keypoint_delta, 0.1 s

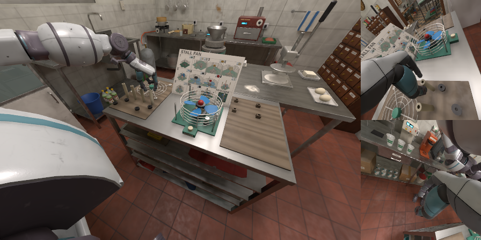R 638 213 -64, 0 100 0, -76 0 -64, 36, tips 21 30 153, 30 86 155, 6 86 155. L -183 372 645, 0 100 0, -100 0 -8, 18, tips 22 -31 153, 23 -84 155, 9 -54 93. Base. Head 45 45. Camera 497, 0 70 71, 100 0 0

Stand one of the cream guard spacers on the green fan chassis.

R500500500503500503496500497t499500500i500500500m500500500 L500509500496500499505499500t500500500i500501500m500500500 B500500500 E499500
